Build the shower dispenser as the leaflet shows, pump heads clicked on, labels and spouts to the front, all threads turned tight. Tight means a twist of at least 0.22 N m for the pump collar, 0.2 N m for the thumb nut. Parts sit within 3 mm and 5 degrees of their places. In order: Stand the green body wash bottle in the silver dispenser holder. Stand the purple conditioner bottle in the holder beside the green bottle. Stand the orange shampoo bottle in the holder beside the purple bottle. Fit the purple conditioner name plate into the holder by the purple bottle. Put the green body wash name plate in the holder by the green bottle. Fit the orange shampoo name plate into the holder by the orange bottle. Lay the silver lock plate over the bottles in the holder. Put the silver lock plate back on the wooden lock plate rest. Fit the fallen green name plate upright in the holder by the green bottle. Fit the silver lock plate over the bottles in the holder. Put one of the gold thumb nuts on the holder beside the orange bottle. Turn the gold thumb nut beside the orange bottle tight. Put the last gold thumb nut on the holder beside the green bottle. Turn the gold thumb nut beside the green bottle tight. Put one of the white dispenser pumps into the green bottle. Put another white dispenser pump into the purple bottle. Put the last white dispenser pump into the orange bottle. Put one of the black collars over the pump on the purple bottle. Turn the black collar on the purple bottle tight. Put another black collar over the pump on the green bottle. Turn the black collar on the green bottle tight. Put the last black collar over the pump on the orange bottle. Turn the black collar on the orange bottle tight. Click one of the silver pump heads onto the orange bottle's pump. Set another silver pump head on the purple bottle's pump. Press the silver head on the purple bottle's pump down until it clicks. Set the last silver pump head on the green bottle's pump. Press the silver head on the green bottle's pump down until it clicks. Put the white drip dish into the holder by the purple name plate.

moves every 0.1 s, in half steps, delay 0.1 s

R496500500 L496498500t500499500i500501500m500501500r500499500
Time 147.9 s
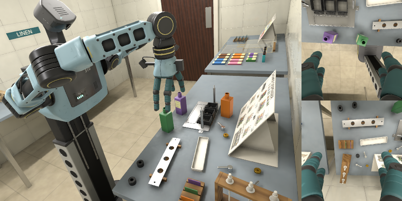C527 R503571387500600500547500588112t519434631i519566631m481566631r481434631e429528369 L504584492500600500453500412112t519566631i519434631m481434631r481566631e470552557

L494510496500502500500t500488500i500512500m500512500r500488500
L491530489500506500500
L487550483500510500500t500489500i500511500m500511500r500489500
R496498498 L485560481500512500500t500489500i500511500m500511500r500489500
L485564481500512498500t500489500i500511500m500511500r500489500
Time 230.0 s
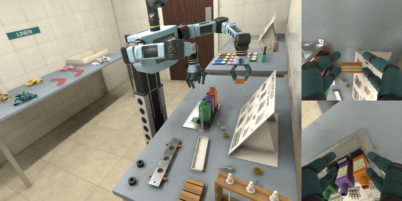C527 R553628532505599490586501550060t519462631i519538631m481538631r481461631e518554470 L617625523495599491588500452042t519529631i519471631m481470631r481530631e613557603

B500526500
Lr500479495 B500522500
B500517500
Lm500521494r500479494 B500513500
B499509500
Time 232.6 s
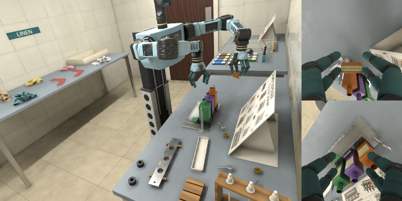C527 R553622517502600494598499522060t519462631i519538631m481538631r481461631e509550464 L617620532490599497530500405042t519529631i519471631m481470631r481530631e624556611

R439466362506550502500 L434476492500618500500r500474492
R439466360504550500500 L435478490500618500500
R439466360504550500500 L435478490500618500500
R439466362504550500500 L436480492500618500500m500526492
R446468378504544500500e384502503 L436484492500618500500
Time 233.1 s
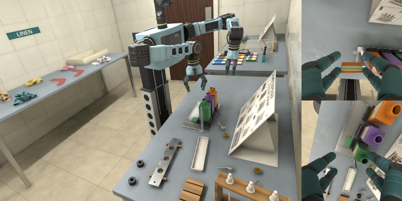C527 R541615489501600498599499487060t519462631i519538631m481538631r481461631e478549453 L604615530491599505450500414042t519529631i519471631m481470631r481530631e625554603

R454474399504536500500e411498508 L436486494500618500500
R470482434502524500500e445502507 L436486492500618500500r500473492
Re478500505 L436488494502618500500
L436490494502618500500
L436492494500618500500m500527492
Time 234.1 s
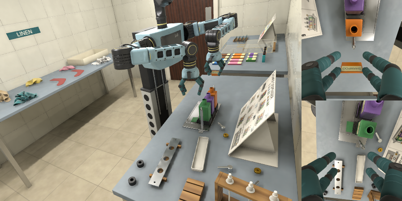C527 R534611473500600500594500467060t519462631i519538631m481538631r481461631e460549454 L578612527506599508419500558042t519529631i519471631m481470631r481530631e621551584

L436514494500618500500
L436522496500618500500
L438530496500618500500m500528491
L438546496500618500500
L438564494500616502500r500471491
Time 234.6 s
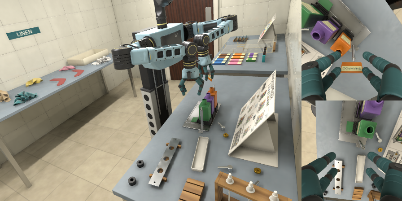C527 R534611473500600500594500467060t519462631i519538631m481538631r481461631e460549454 L566616525511599501488500599042t519529631i519471631m481470631r481530631e617553575

L444592494500602502500m500529491
L456618497500584502500
L472636500500556500500
L484642503
L494632504m500529490r500471490
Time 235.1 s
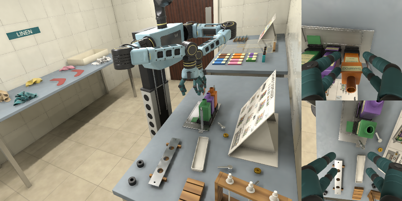C527 R534611473500600500594500467060t519462631i519538631m481538631r481461631e460549454 L556637523509599496547499588042t519529631i519471631m481470631r481530631e613562567

L498612504498504500500
L502574504m500530490
L502540504r500470490
hold
hold
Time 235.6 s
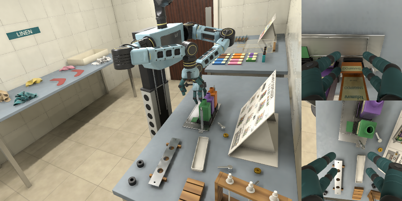C527 R534611473500600500594500467060t519462631i519538631m481538631r481461631e460549454 L556655523509599495550500587042t519529631i519471631m481470631r481530631e610572565

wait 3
Lm500531489
R502498504 L502500504r500469490
R502498506 L504500504
hold
L502500504r500469489
hold
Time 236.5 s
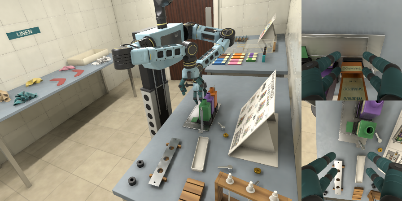C527 R535611473500600500594500467060t519462631i519538631m481538631r481461631e461549454 L557656524509599495550500587042t519529631i519471631m481470631r481530631e611572565

hold
L508506503494500504500m500532488
L516510501488500507500
L516514503
L510514503492502503500r500468489
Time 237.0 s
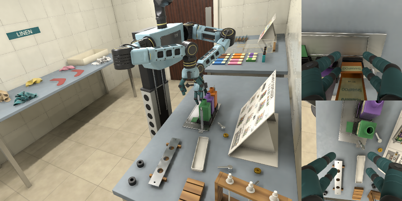C527 R535611473500600500594500467060t519462631i519538631m481538631r481461631e461549454 L558657523507599491549504587042t519529631i519471631m481470631r481530631e612573567

L502512502
L500508502
L498504502
L498502504m500533488
L496500506
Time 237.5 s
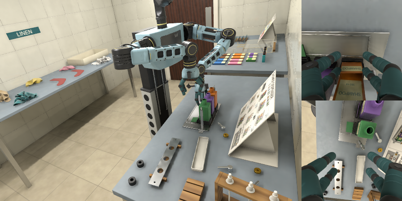C527 R535611473500600500594500467060t519462631i519538631m481538631r481461631e461549454 L559659523506599489550506586042t519529631i519471631m481470631r481530631e613573569

L494500508
hold
L498502506r500467488
L502502504m500533487
L506502502502498498500
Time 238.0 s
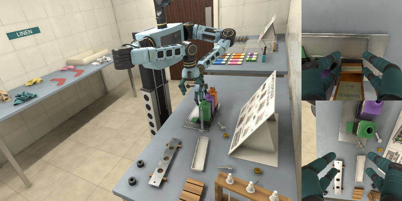C527 R535611473500600500594500467060t519462631i519538631m481538631r481461631e461549454 L558659524506599489550506586042t519529631i519471631m481470631r481530631e613574569

L504504500504498498500
L502504498508500497500
L500504498508500495500m500534487
L498504498508500495500
L498502500
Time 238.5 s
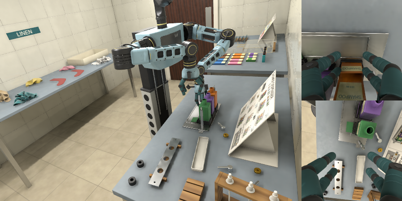C527 R535611473500600500594500467060t519462631i519538631m481538631r481461631e461549454 L558660524509599493550502587042t519529631i519471631m481470631r481530631e612574567

Lr500466488
hold
hold
L500502502
L500506502r500466487
L500508502m500535486
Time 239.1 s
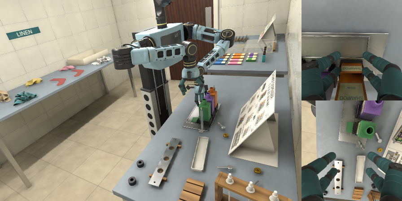C527 R535611473500600500594500467060t519462631i519538631m481538631r481461631e461549454 L558660523510599495550500587042t519529631i519471631m481470631r481530631e610574566

L500506502
L500504502
Lt500506500i500494501m500530489r500471490
Lt500510500i500490500m500525491r500475492
Lm500524491r500476492
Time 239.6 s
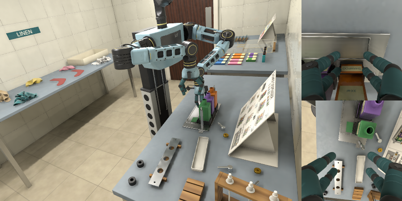C527 R535611473500600500594500467060t519462631i519538631m481538631r481461631e461549454 L558661523510599495550500587047t519532631i519468631m481470631r481530631e610575566

Lm500523492r500478493
Lm500521493r500479494
Lm500519494r500481494
Lm500518495r500482495
Lm500516495r500483495
Lm500515496r500485496
Lm500513497r500486496
Lm500512498r500488497
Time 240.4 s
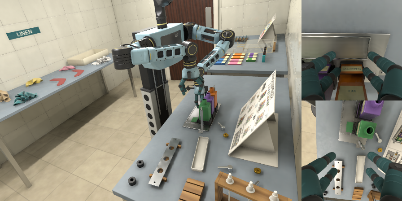C527 R535611473500600500594500467060t519462631i519538631m481538631r481461631e461549454 L558661523510599495550500587061t519539631i519461631m481470630r481531631e610575566

Lm500511498r500489497
Lm500509499r500490498
Lm500508499r500492498
Lm500506499r500493499
Lm500505499r500495499
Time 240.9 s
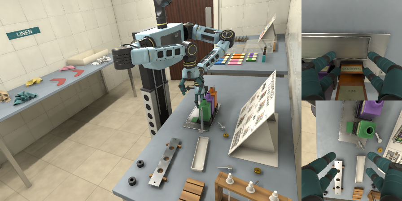C527 R535611473500600500594500467060t519462631i519538631m481538631r481461631e461549454 L558661523510599495550500587061t519539631i519461631m481468631r481531630e610575566

Lm500504500r500496500
Lm500503500r500498500
Lm500502500r500499500
Lm500501500r500500501
Lm500499500r500501500
Lm500498500r500502500
Lm500497500r500503500
Lm500495500r500504500
